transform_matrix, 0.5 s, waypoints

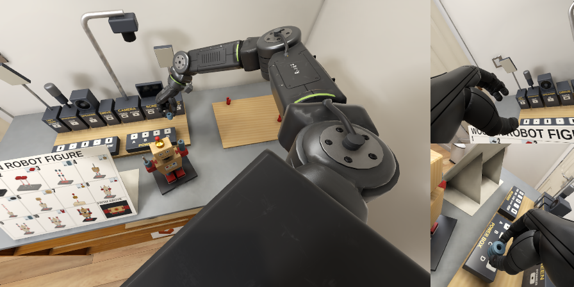R 558 -229 1025, -17 11 -98, 53 85 0, 8, tips 12 24 104, 13 53 106, 5 37 57, -8 34 51, -18 34 46. L 581 200 1214, 38 -34 -86, -92 0 -40, 35, tips 13 -15 104, 20 -63 105, 5 -63 106, -8 -33 55, -18 -33 50. Base. Head -43 57. Camera 105 -48 1529, 39 -37 -84, -68 -73 0
right matrix: -0.830 0.529 -0.174 0.558 0.518 0.848 0.109 -0.229 0.206 0.000 -0.979 1.025; gripper: 0.008; thumb: 0.012 0.024 0.104; index: 0.013 0.053 0.106; middle: 0.005 0.037 0.057; ring: -0.008 0.034 0.051; little: -0.018 0.034 0.046
left matrix: -0.137 -0.916 0.377 0.581 -0.940 0.000 -0.341 0.200 0.313 -0.401 -0.861 1.214; gripper: 0.035; thumb: 0.013 -0.015 0.104; index: 0.020 -0.063 0.105; middle: 0.005 -0.063 0.106; ring: -0.008 -0.033 0.055; little: -0.018 -0.033 0.050
base: 0.000 0.000 0.000
head: -0.753 1.000

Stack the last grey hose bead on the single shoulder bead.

right matrix: -0.972 -0.094 -0.214 0.502 -0.093 0.996 -0.014 -0.117 0.215 0.006 -0.977 1.078; gripper: 0.000; thumb: 0.013 0.031 0.103; index: 0.014 0.046 0.104; little: -0.018 0.033 0.046
left matrix: -0.137 -0.916 0.377 0.581 -0.940 0.000 -0.341 0.201 0.312 -0.401 -0.861 1.214; gripper: 0.036; thumb: 0.013 -0.014 0.104; ring: -0.009 -0.033 0.055
